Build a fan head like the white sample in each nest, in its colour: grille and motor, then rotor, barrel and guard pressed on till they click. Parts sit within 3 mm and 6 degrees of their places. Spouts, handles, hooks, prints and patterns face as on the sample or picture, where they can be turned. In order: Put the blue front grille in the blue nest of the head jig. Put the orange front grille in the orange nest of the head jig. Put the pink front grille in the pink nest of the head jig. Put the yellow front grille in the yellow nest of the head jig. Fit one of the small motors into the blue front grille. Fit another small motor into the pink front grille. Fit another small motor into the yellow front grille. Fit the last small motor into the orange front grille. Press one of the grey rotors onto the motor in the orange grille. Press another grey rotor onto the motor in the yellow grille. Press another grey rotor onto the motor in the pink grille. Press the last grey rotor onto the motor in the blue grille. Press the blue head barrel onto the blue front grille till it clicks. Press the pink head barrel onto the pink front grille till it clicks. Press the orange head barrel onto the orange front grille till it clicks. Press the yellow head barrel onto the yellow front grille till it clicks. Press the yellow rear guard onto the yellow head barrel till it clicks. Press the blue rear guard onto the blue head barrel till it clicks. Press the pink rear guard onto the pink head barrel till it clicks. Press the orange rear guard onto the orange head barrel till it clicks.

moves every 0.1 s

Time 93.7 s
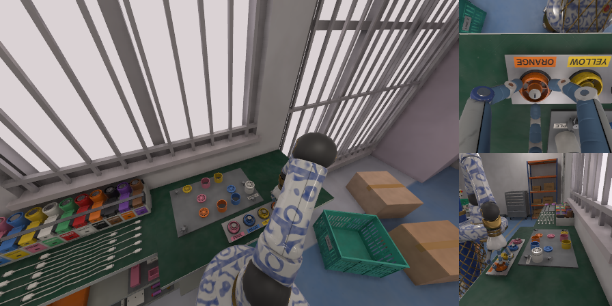C539 R564688367500600500400500510048t500467647i528516647m472516647e550559323

Rt500502499m502499499
Rt500502500i499499500
R500499500
Rt500501500
R500499500
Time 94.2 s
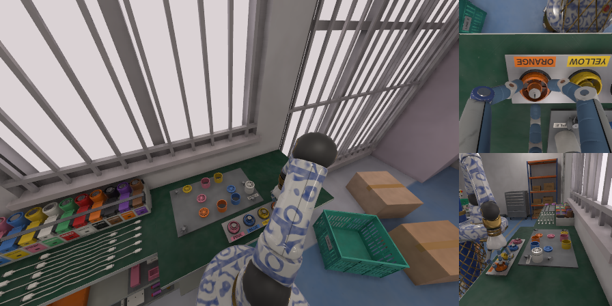C539 R564688367500600500400500510044t500470647i526515647m474515646e550559323

R500499500
hold
hold
hold
R499494501t500497500i503502500m497502500
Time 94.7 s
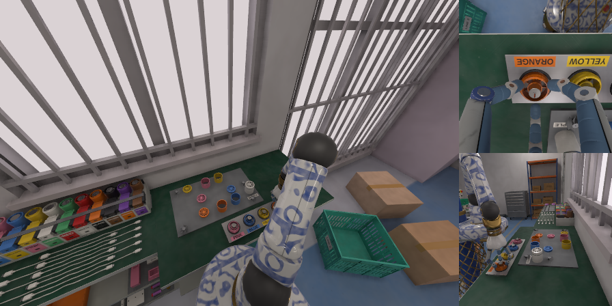C539 R564687367500600500400500510044t500470646i526515647m474515646e550559323

R497488503
R490481510t500497500
R483478517
R475479524
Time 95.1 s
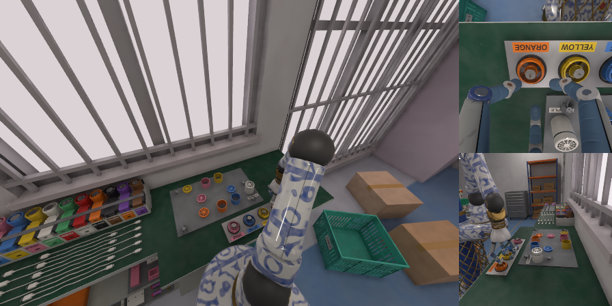C539 R559679372500600500401500510051t500467647i529517647m471517647e546556321

R470481530
R467485533
R467488533
R466490533
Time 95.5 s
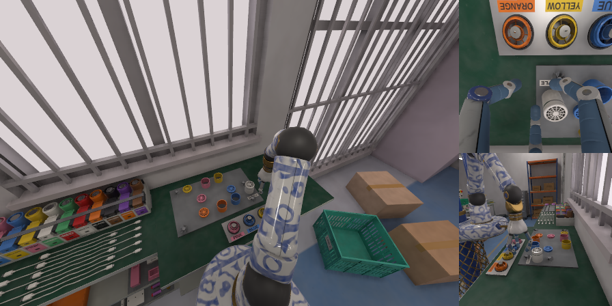C539 R545673386500600500400500510051t500466647i529517647m471517647e539557325

R466492533
R466495534
R466500534
R466506534
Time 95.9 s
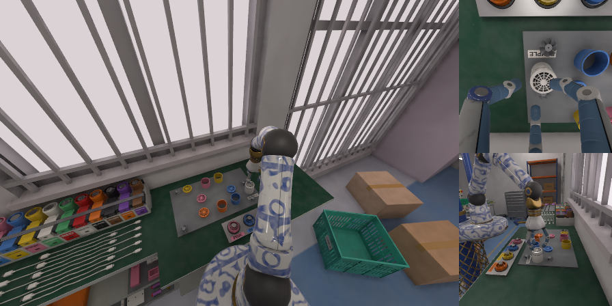C539 R530672401500600500400500510051t500466647i529517647m471517647e532563333

R468513531
R475522524
R483527516
R492524508
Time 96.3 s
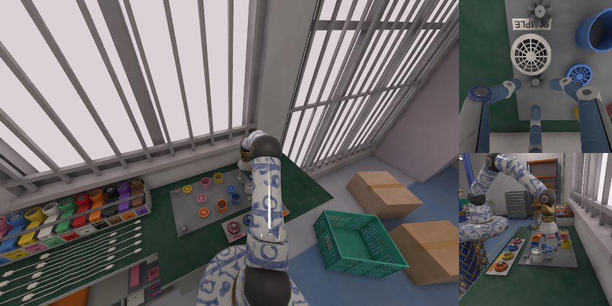C539 R520681410500600499400500510051t500466647i529517647m471517647e526574342

R497517503
R500509501
R500503500
hold
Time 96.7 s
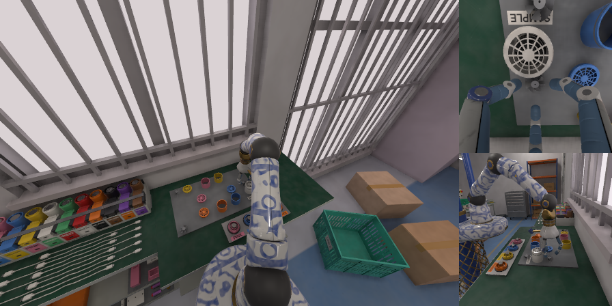C539 R520685411500600500400500510051t500466647i529517647m471517647e526577344

hold
R501506500
R501513500
R501516500
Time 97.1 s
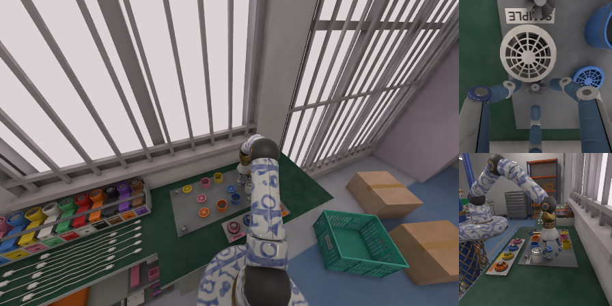C539 R520688411500600500400500510051t500466647i529517647m471517647e526578345

R500515499
R500511499
R500507500
R500503500
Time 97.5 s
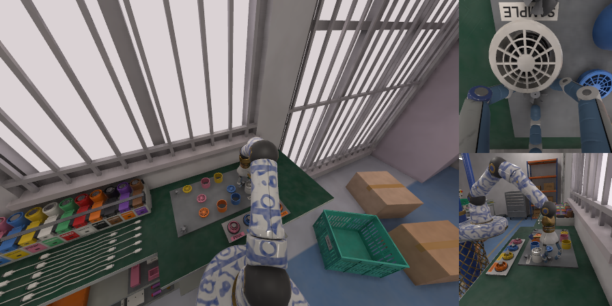C539 R520693411500600500400500510051t500466647i529517647m471517647e526581346

R500501500
hold
hold
R500495500
R500489500
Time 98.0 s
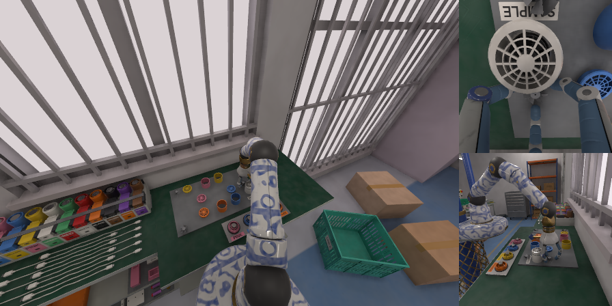C539 R520692411500600500400500510051t500466647i529517647m471517647e526581346

R500485500
R500485500
R500487500
R500489500
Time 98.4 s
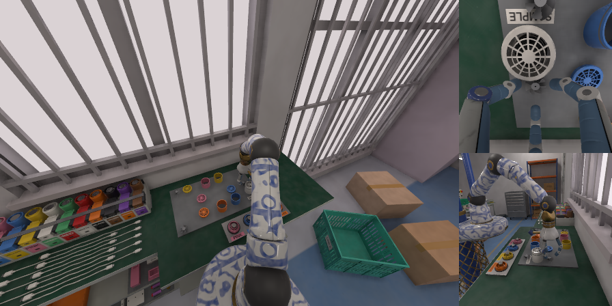C539 R520686411500600500400500510051t500466647i529517647m471517647e526577344

R500494500
hold
hold
R500507500
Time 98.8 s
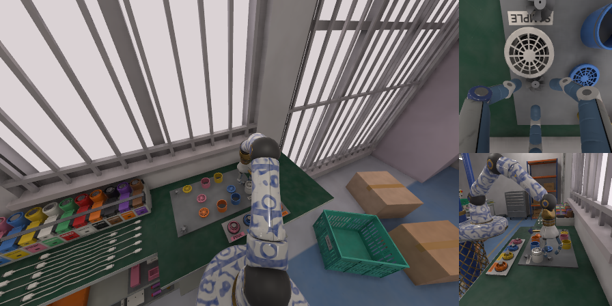C539 R520684411500600500400500510051t500466647i529517647m471517647e526576344

R501514499
R501516500
R500514500
R500511500
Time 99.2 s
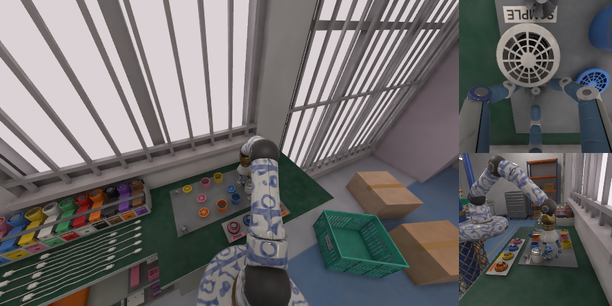C539 R520690411500600500400500510051t500466647i529517647m471517647e526580346

R500508500
hold
hold
hold
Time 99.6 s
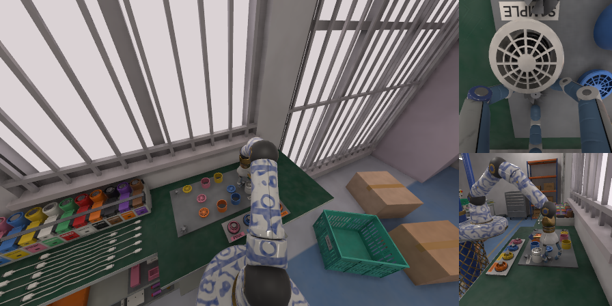C539 R520693411500600500400500510051t500466647i529517647m471517647e526581346

R500495499
R500490499
R500486500
R500485500
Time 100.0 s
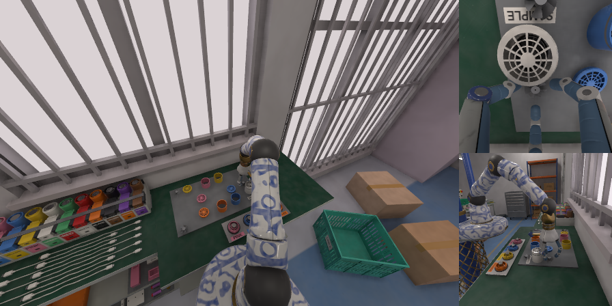C539 R520688411500600500400500510051t500466647i529517647m471517647e526579345

R500486500
R500489500
R500494500
hold
